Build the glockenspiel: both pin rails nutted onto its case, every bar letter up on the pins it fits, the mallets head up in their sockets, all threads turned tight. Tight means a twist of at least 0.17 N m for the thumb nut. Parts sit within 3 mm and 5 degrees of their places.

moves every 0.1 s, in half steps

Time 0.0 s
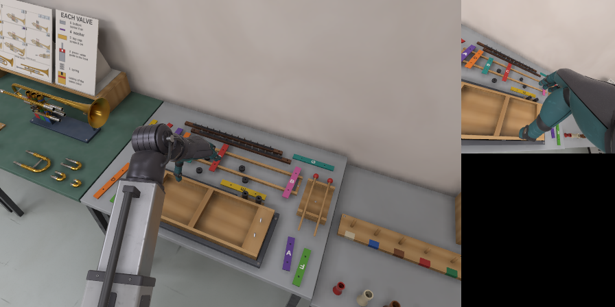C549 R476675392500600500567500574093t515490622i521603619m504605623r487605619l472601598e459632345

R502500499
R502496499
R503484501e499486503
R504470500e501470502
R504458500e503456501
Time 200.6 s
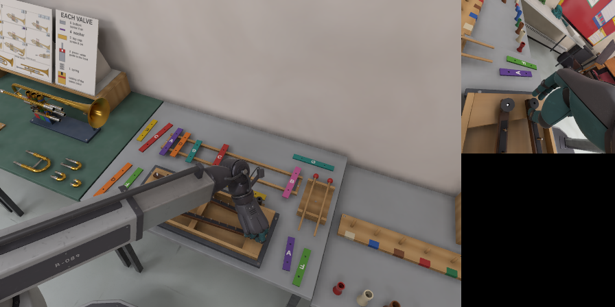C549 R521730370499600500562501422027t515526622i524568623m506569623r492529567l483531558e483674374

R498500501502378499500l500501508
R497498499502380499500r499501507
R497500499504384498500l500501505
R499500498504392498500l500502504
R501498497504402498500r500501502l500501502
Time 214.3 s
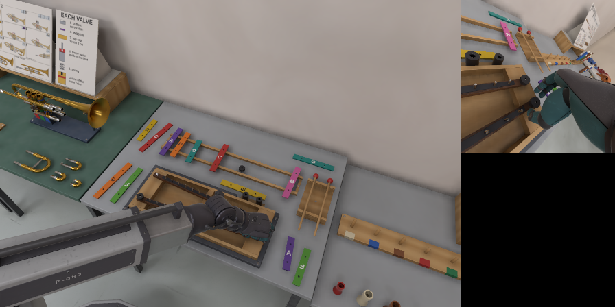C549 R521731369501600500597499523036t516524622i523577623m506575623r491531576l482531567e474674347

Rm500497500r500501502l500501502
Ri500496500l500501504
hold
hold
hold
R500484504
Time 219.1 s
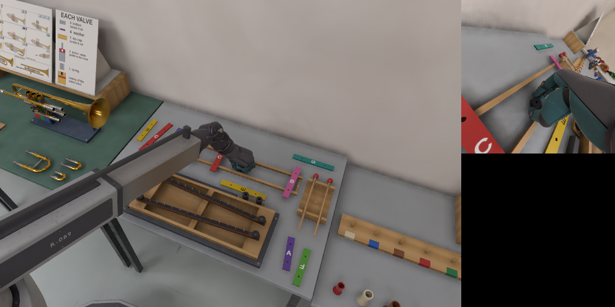C549 R512744444500600500600500495021t515528622i524564623m506564623r491532579l482532570e471687422

Rt500499500i500495499m500495500
Rt500504499i500498500m500498499
Rt501512496i499496499m500496497r500499496l500500498
Rt502520493i499494498m499494496l501499496
Ri499492498m499492497r500499496
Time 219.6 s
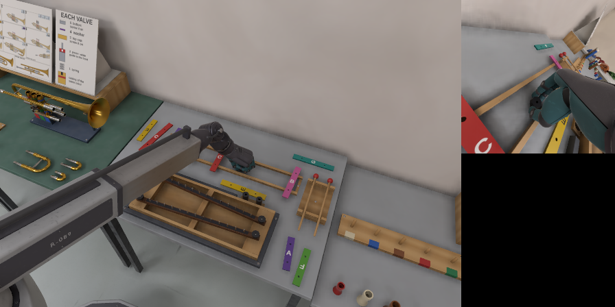C549 R512744444500600500600500495017t515530621i524563623m506563622r491531576l483531567e471687422

Rt502516495r500499496l502499496
Ri498491498m500491497r500499496l501500496
Rt501510497i499494498m500493497r500499496l501500496
Ri499494499r500499496l501500496
Rr500499496l501500496
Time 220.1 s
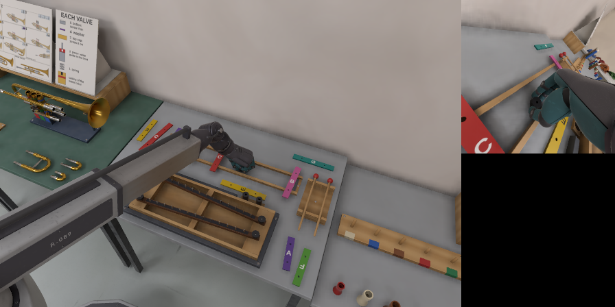C549 R512744444500600500600500495018t515530621i524562623m506563623r492529570l484531561e471687422

Rm500494498r500499496
R500494500r500499496l500500498
R500482500500498500500i499495499r500500496l500500498
R488470497500492500500
R467460491501484502500r500500497
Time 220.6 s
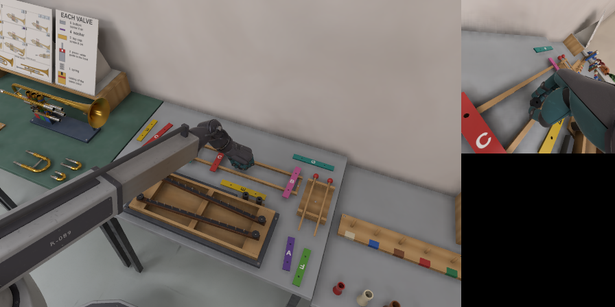C549 R511740444500600500600500497018t515530621i524562623m506563623r492529566l484531557e470684421

R447456486501468502500
R432458484500450500500
R433468486500434500500t501512496r500500497
R440482487501420502500t501514496i499494499m500492497
R447492488501410502500t502516495i499493498
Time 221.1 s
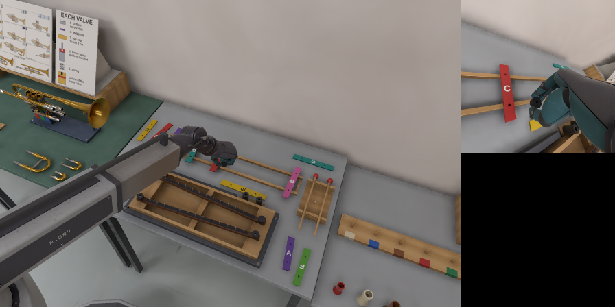C549 R495732440500600500590500544017t515530621i524562623m506563623r492528564l483531556e458676405

R449494487501406502500i499492498m499491496
R450494488501408502500m499491496
R450494488502406504500
R450494488502406504500
R450494488502406504500
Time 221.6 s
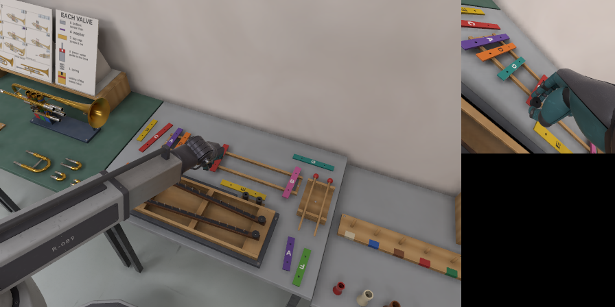C549 R480730437501600499519501598017t515530621i524562623m506562622r492528564l483531556e462674391

R451494490502408504500
R451494490502406504500
R451494490500406504500
R450496488500406504500
R448496489500404504500
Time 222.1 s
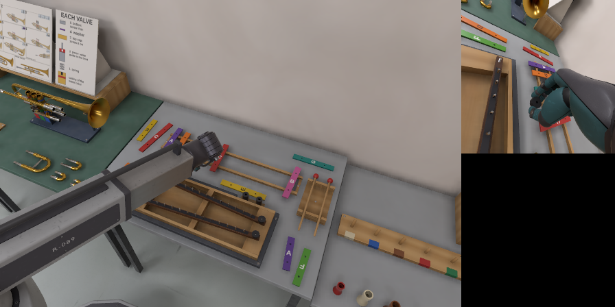C549 R466728434501600501439500579017t515530621i524562623m506562622r492528564l483531556e469673395

R448494489500404504500
R450494488497406504500
R448494489497406504500
R448494489496406502500
R448494489498406501500
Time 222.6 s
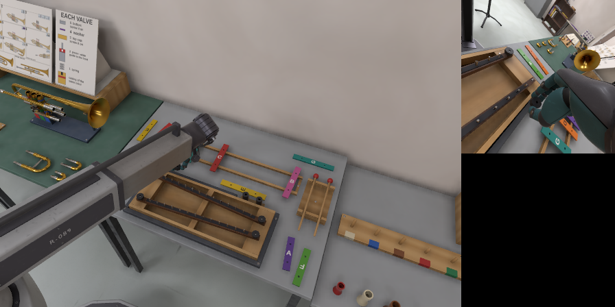C549 R453727432500600501401500515017t515530621i524562623m506562622r492528564l483531556e467672411

R448496489498406501500
R446496488496406502500
R443498487496406502500
R443498487496406502500
R453500489498426501500
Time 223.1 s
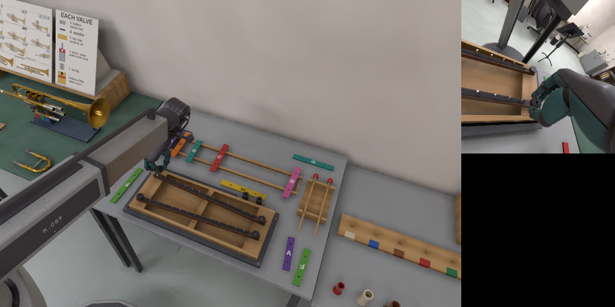C549 R437726428500600501428500431017t515530621i524562623m506562622r492528564l483531556e447671427

R478500495498464501500
hold
hold
R502500499498500501500
hold
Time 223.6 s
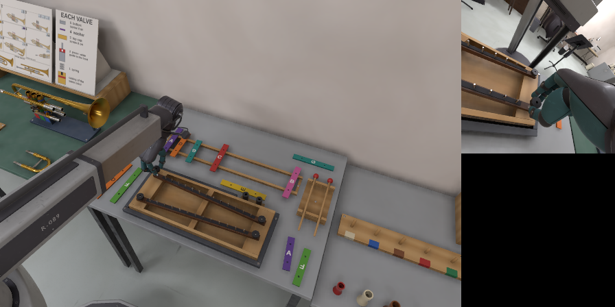C549 R435726428499600500435499424017t515530621i524562623m506562622r492528564l483531556e441671429

hold
hold
R501508502
R499518503
R498518501
R500514500
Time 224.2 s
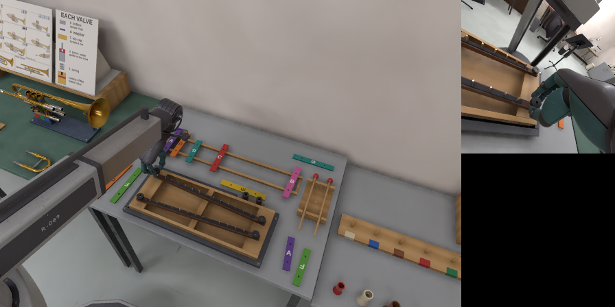C549 R435729428499600500435499424017t515530621i524562623m506562622r492528564l483531556e441674429

R502512499
R502514499
R502510499
hold
hold
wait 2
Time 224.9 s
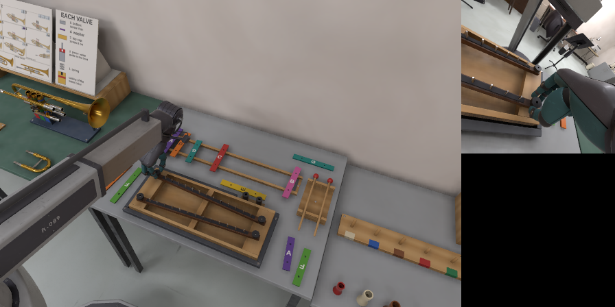C549 R435731428499600500435499424017t515530621i524562623m506562622r492528564l483531556e441676429

R502500499500548500500t501516494i498491498m500492497
R502500499502596499500
R501500497502618499500
R501500497500620500500
R502500499501622502500
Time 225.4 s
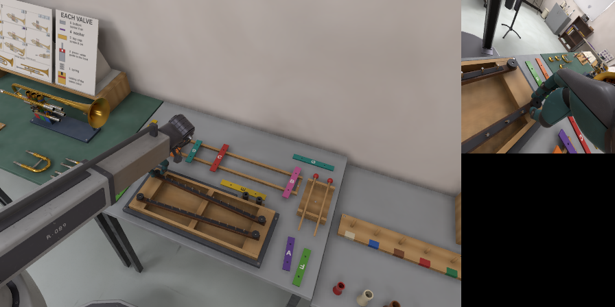C549 R435731428500600499400500501017t513530621i524560622m506563623r492528564l483531556e450676414

R502500499503622501500t505517494i498493498
R502500499503622501500
R502500499502620499500
R501500497502620499500
R501500497504618498500
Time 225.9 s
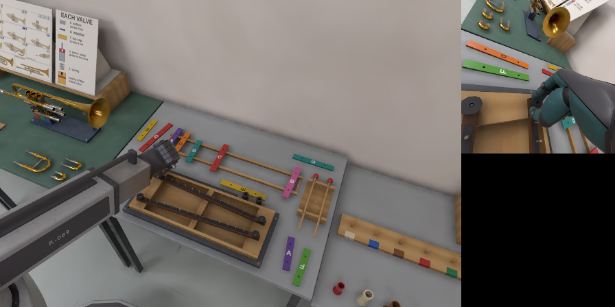C549 R435731428500600500445500583017t514530621i523561623m506563623r492528564l483531556e440675387

R501500497504612498500
R501498497501604497500
R499500498501594497500
R499500498501588497500
R499498498501582497500
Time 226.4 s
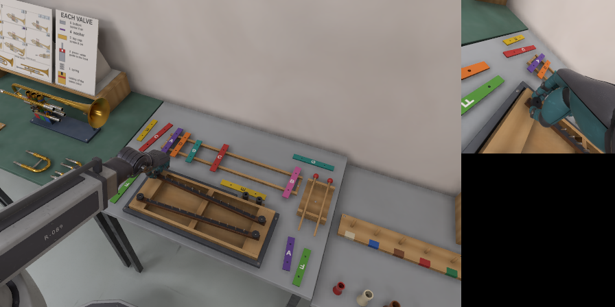C549 R435732428500600500532500595017t514531621i523562623m506564623r492528564l483531556e420674379

R499500498501582497500
R500498500501586497500i499490498m500490496
R500498500499590498500t504515496
R500498500499602498500
R501498502499612498500
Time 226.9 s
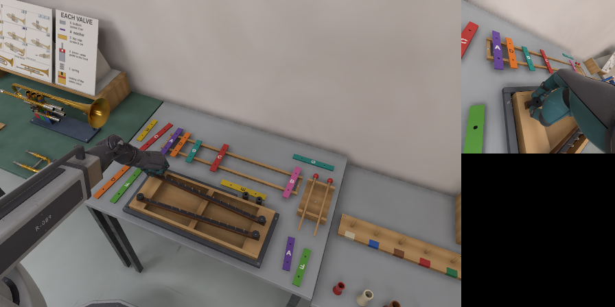C549 R435732428500600501594500533017t514531622i524562623m507564623r492528564l483531556e405674390

R501498502499618498500
R503498501499622498500t505515494
R503500501499622498500
R503498501498620501500
R501498502498622501500
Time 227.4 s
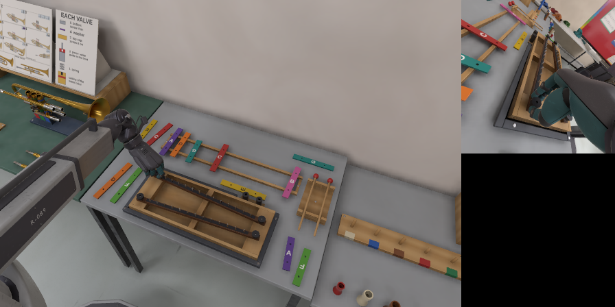C549 R435732428501600501580500440017t515531621i524561623m507563623r492528564l483531556e405675418

R503500501498620501500
R503498501498622501500
R503498501499618503500
R503498501499582503500
R503498501498536501500
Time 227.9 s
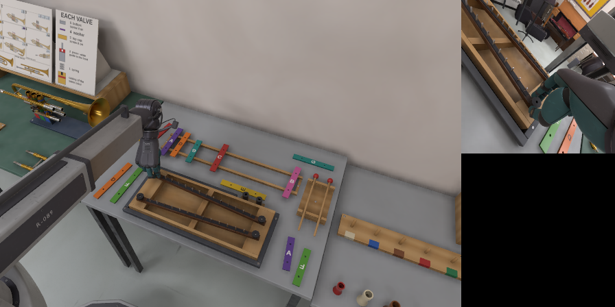C549 R435732428501600500492500400017t516530621i524561623m507563623r492528564l483531556e425676433

R503498501498508501500
hold
Rt503513496i498492498m499492497
Rt501506499i499497500m500497499r500500499
R502498499503498501500t500499500i500501500m501500500r499500500l499500500
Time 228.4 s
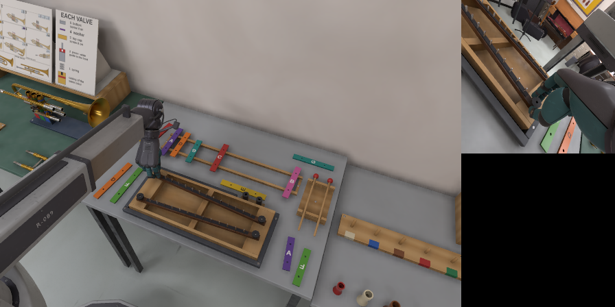C549 R435731428500600499491500400018t515530622i524562623m507564623r492528564l483531556e426676433

R502496499503486501500m500501500r499500500l500500499
R503492501501470502500r500500499l501500500
R501488502500438500500t501500499i500501500m500501499r501500500l501500500
R501488502500404500500t500498500i500502500m500502500
R500490500500386500500t500496500i500503500m500504500
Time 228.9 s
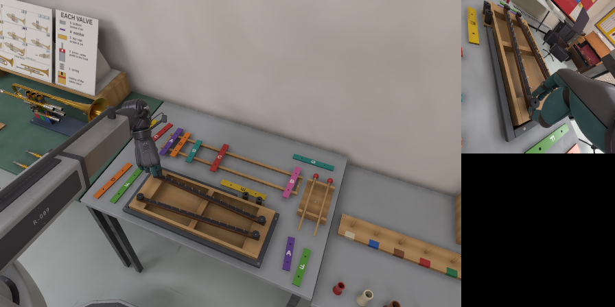C549 R435730429499600501543501410023t516528621i524565623m507567623r493528565l483531555e416674430

R502496499500380500500t500498500m500503500
R501498497501378497500r499500501l500500502
R499498498501378497500i500503500r499500503l499500505
R499498498502378499500i500502500r499502507l499501511
R500500500502380499500t499500501r500501507l500500507
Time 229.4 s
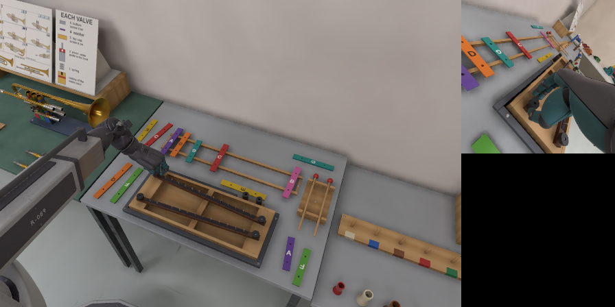C549 R435729429499600499600501497028t516526621i524569623m507569623r492529570l482531563e403672405

R499500498502378499500r500501504l500500506
R499500498503378501500r500501503l500500505
R500500496503390501500r500501503
R503498496504404500500r500501503
R504498498503412501500r499501503l500501502
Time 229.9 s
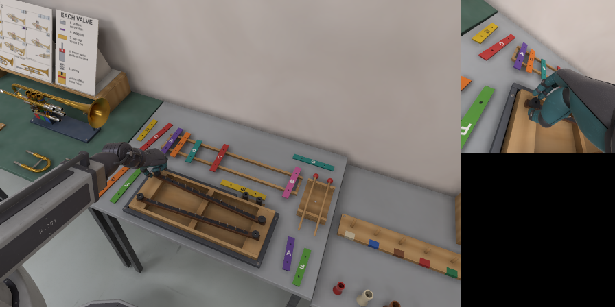C549 R434730428500600499565501576028t515526622i524569623m507569623r492531576l482531568e411672383

R505498497503416501500l500501502
R506498499503418501500
R504500500504414503500l500501502
R503500501502400504500
R503500501502386504500
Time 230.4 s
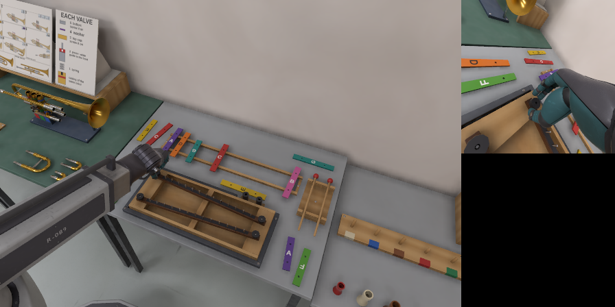C549 R434729428501600500479501598028t515526622i524569623m507569623r491532579l482532570e429672380

R504498500502380504500
R504500500499380503500
R504498500499380503500
R504500500499380503500
R504500500497378504500
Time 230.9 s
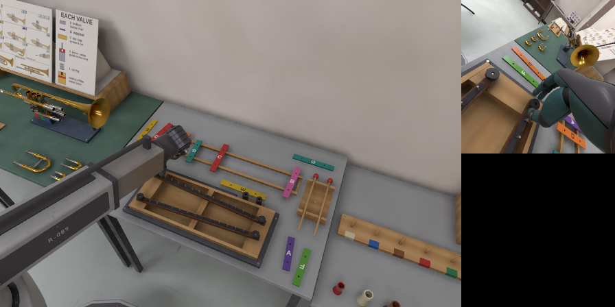C549 R435729428501600502404501527028t515526622i524569623m507569623r491532579l482532571e448673400

R504502503497378504500
R504508503496380502500
R503512501496390502500
R503508501496432502500
R503502501498474501500
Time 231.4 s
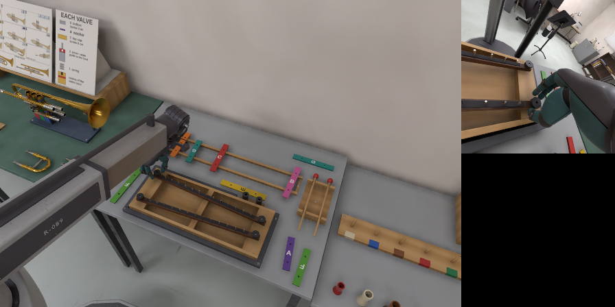C549 R435731428500600501416500446028t515526622i524569623m507569623r491532579l482532571e446676424

hold
hold
Rt500503500i499497500m499498500
Rt500506500i499494500m499495500
Rm500495500
Rt500501500i500498500m500499500
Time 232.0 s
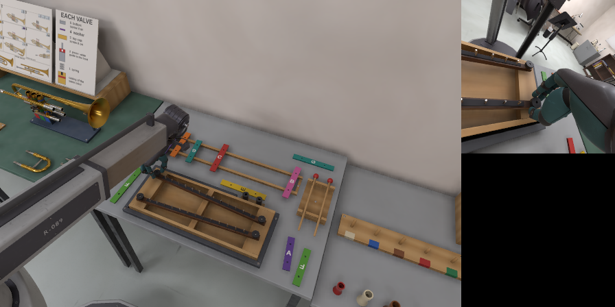C549 R435731428500600501416500446020t515529623i523564623m506565623r491532579l482532571e446676424

Rt501507497i500497499m500499499r500499498l501500499
Rt502514495i499493499m500495498r501499496l501499497
R502500499500510500500t502518493i499491498m500493497l502499496
R499500498500550500500t502518493i499491497m500493497r500499496l502499496
R498500496500590500500t502519493i499489497m499492497r500499496l502500496
R498498496500610500500r500499496l501499496
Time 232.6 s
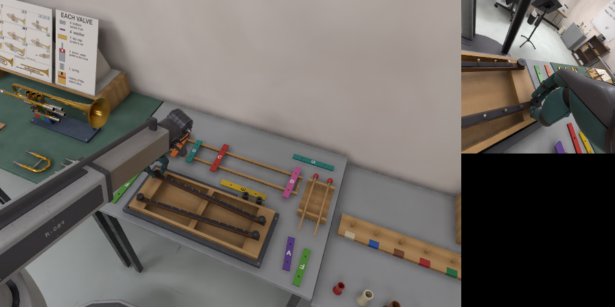C549 R435731428500600500403500476016t514531621i524562622m506563622r492530574l483531565e449676417

R499498498503616501500i498491498r500499496l501499496
R499498498503616501500t504520493r500499496l501499496
R499498498503614501500r500499496
R499498498502616499500r500499496l500500498
R497498499502616499500t504518494m500494498r500499496l500501499
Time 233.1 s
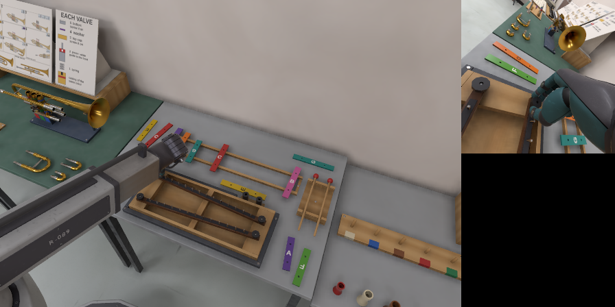C549 R435731428500600500429500571016t514531622i524562623m505563622r492529569l484530559e444675391

R497498499502616499500
R499498498504612498500t504516494i499492498r500500496l500501499
R499498498503602496500t504515495l500501499
R498498501501592497500t504513495i499492498m500494497
R498498501502586499500t504512496i498492498r500501498
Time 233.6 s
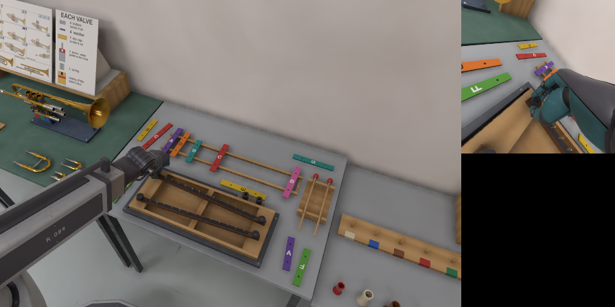C549 R435731428500600499517501599016t514532621i524563623m506564622r492528565l483531557e423673379

R498498501502584499500r500501498
R498498501501582497500t504514496i498491498m500493498
R499498503501588497500t504515494i498489497m500491497
R501498502501598497500
R502498504501608497500t503513495
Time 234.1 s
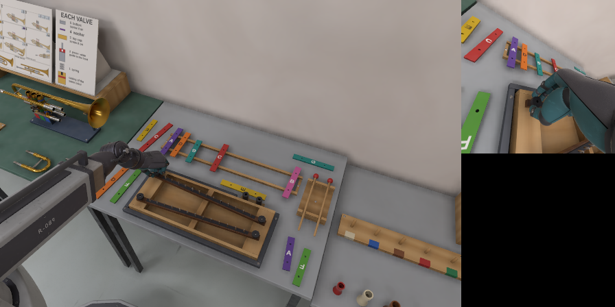C549 R434732428499600500582500557016t515533621i524564623m505565622r492529564l483531556e407674386

R502498504499612498500i499490498m500492497
R502496504499614498500
R504496503499616498500t502515495i498489497
R503498501497614499500
R503498501497614499500t502513496i498491498m500494498
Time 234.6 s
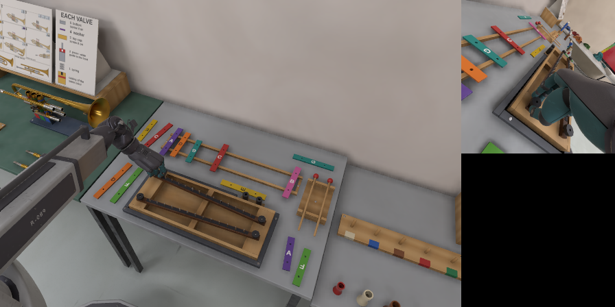C549 R435732428500600501591500459016t515532622i524563623m506564622r492529564l483531556e403675412

R503498501498614501500
R503498501498616501500
R504498498498616501500t502512496i499492498
R502498499499614503500t502511496i499493498m501495498
R502498499499590503500t501510497i499494499m501496499
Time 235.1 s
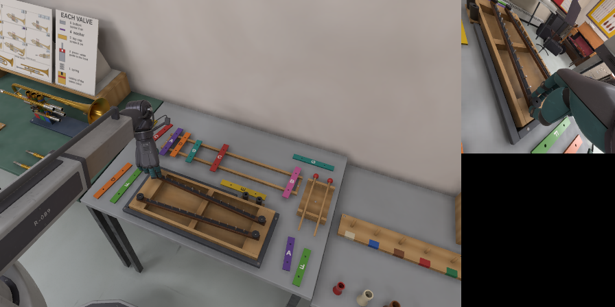C549 R435732428501600501522500403017t515531622i524563623m506563622r492529564l483531556e421676432

R502498499498548501500i498493499
Rt501512496i498492498m500495498
R502498499
Rt501510497i499494499m499496498
Rt501505498i499497499m500498499
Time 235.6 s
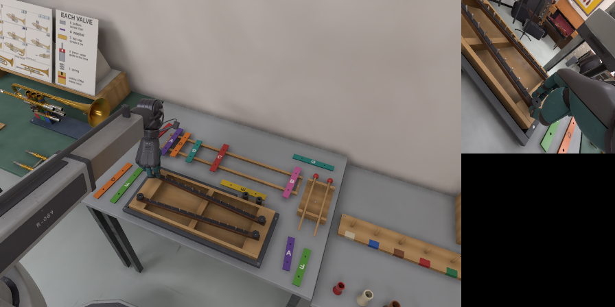C549 R435731428501600500491500400017t515531622i524563623m506564622r492529564l483531556e426676433

R502498499501500502500t501500500i500499500m501500500r500500499
R502496499501490502500t500499500i500501500m501500500r500500501
R500492500501476502500m500501500r499500500
R500490500500448500500t500499500i500501500m500501500r500500499
R502490499500414500500i500501500m500501500r500500499
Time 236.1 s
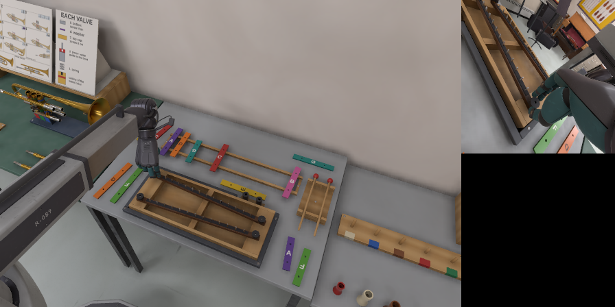C549 R435730428499600500518500402021t515529622i524565623m507566623r492529565l483531557e422675432

R503492501502388499500t500497500i500504500m500504500
R500496500502380499500t500497500i500504500
R500498500499378498500m500502500r500500503l500500502
R500498500501380497500l500500508
R500498500502378499500r499501509l500500505
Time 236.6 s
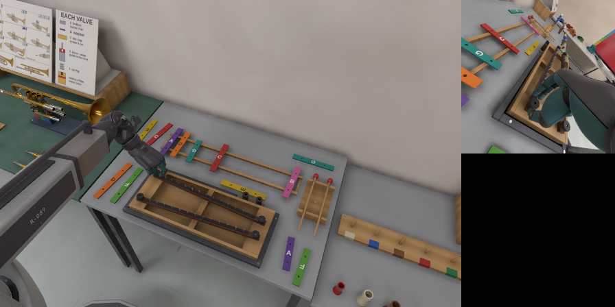C549 R435729429499600500595501469028t515526622i524569623m507569623r492529568l483531561e404673413

R499498498502380499500m499500500l500501508
R499500498502380499500r499502506l499501505
R499500498503380501500r500501503l500501506
R501500497503384501500r500501503l500500504
R503498496504400500500l500501504
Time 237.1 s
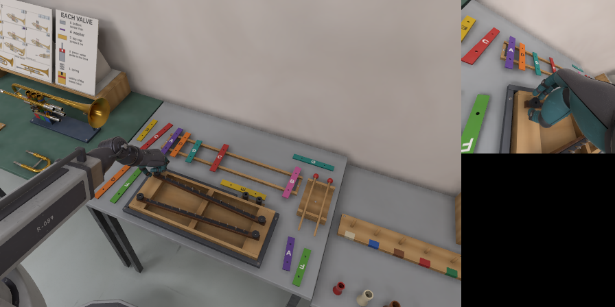C549 R434730428499600498579502561028t515526622i524569623m506569623r492531577l482532568e408672387

R504498498504410500500
R504498498503414501500
R505500497503418501500l500500501
R504500500503416501500
R504500500502404504500
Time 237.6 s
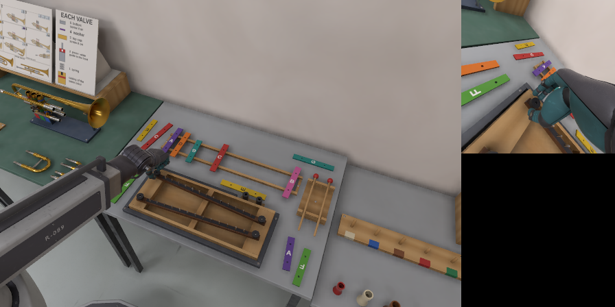C549 R434730428501600499514501599028t515526622i524569623m506569623r492531578l482532570e423672379

R504498500502390504500
R505498502502380504500
R505500502502378504500
R504500500499380503500
R504498500499378503500
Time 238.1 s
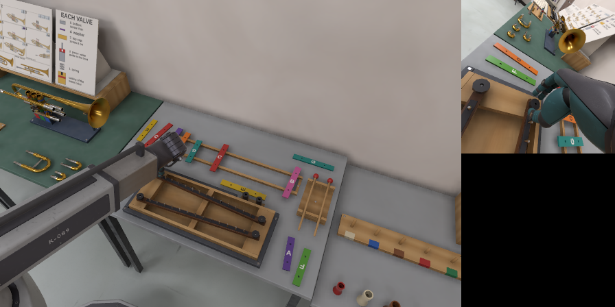C549 R434729428502600501415501553028t515526622i524569623m506569623r492531578l482532571e445673393

R504500500497378504500
R505502502497378504500
R504506503496378502500
R504512503498382501500
R503510501498418501500
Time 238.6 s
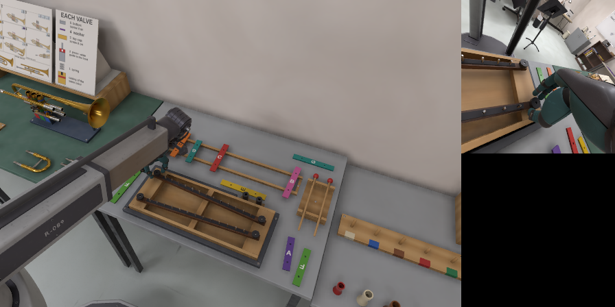C549 R435731428500600502412501453028t515526622i524569623m506569623r492531578l482532571e447675420

R503504501496464502500
hold
hold
Rt500502500i500497500m500499500
R502498499500500500500t500505500i500494500m500496500
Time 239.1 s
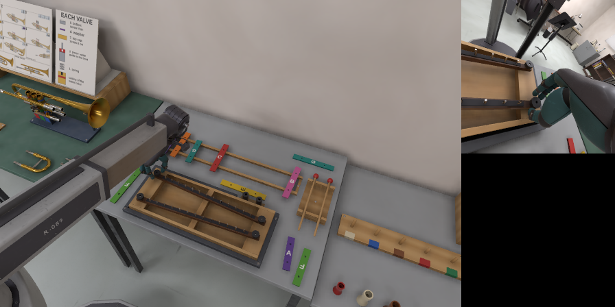C549 R435731428499600500416500446027t515526622i524568623m506569623r492531578l482532571e446676424

Rt500506500m500495500
R502500499m500495500
Rt500504499i500498500m500500499
Rt501509497i499495499m500498499r500499497l501500498
R502500499500502500500t501513495i499494498m500496498r500499496l502499496
R501500497500536500500i499494499r500499496
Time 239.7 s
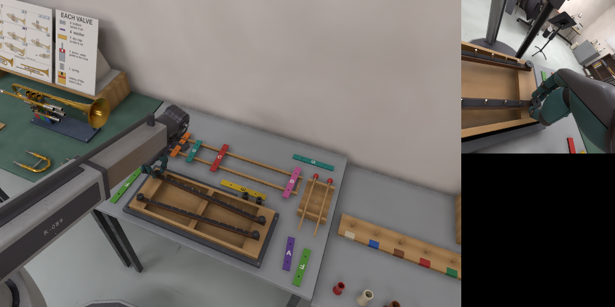C549 R435731428500600500414500448018t515530622i524563623m506564622r492530576l483532567e446676424

R499500498502580499500t501513495i499493498r500499496l502499496
R499500498502606499500t502514495m500495498r500499496l501499496
R499498498501614502500t503516494i499493498m500494498r500499496l501499496
R499498498501616502500t504518493i498492498m500493497r500499496l501499496
R499498498503616501500r500499496l501500497
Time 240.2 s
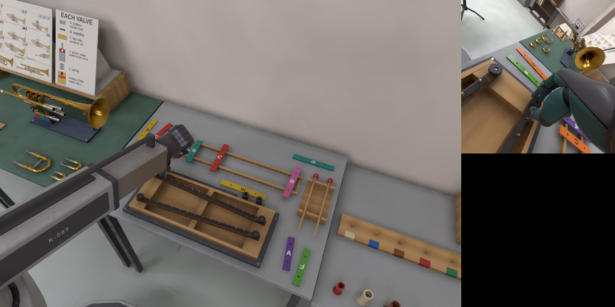C549 R435732428500600500408500540017t514531621i524562622m506564622r492529570l484530561e450675403

R499498498502616499500r500499496l501500497
R497498499502616499500r500499496
R497498499502614499500
R499498498504612498500t505518494r500500497l500501499
R499498498503606496500
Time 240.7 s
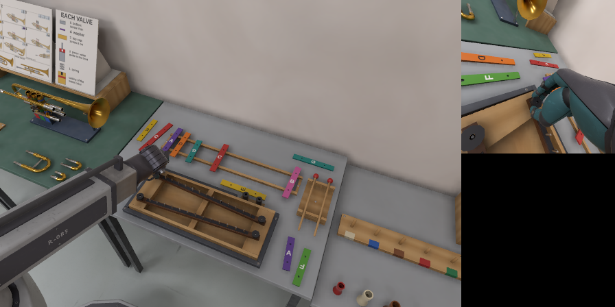C549 R435732428500600500488500599017t513532621i523563623m506565622r492528566l484530558e432674382

R497498499501594497500
R498498501502586499500t505516495i499490498m499491497r500500497
R498498501502582499500
R498498501501582497500
R499498503499586498500t505513495i498491498m500492497r499501498
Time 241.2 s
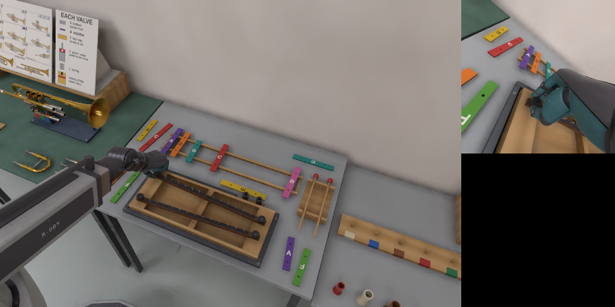C549 R434732428500600500561500580016t514533621i524563623m505565622r492528565l483531557e414673381

R499498503499596498500t505511496i498492498m500493497
R501498502501604497500t505508497i498494499m501494498
R501498502500610496500
R501498502498614496500i499493498m500494498
R502496504499616498500t503511497i499492498
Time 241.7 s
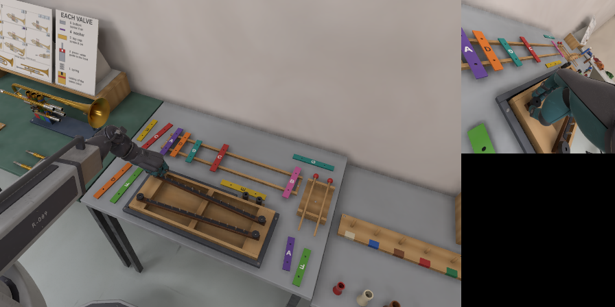C549 R434732428500600501600500495017t516532622i524564623m506565622r492529565l483531557e402674399

R504498503500616500500t503512496i499490498m500493497
R503498501498614501500t503515494i498489497m500491496
R503496501498614501500t503516494m500492497
R503498501498614501500i498489497m500491497
R503498501498614501500t503517494i498488497
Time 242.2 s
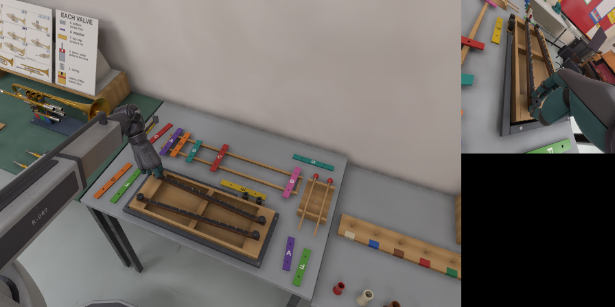C549 R435732428500600501547501412016t516532622i524563623m506564622r492529565l483531557e411676425

R502498499498616501500
R502498499498602501500
R502496499497560504500
R502496499499522503500t503515495i498490498m499493497
R502498499t503514495
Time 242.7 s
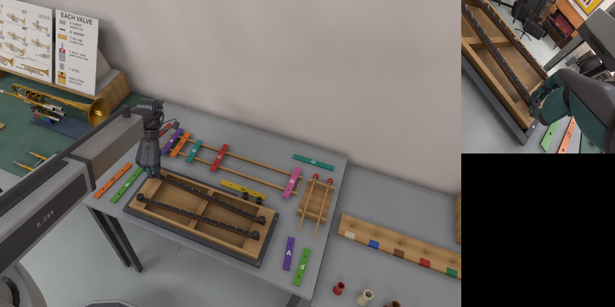C549 R435732428500600500491500400016t516531622i525562623m506563622r492529565l483531557e426676433

Rt502513496i498492498m500494498
Rt501509498i499495499m500496499r500500499l501500500
Rt500502500i500499500m500499500l501500500
R502496499501494502500t501500500i500501500m500501500r499500500l500500501
R502494499500480500500t500500499r499500500l500500501
R503492501500460500500t500500499i500501500m500501499r500501500
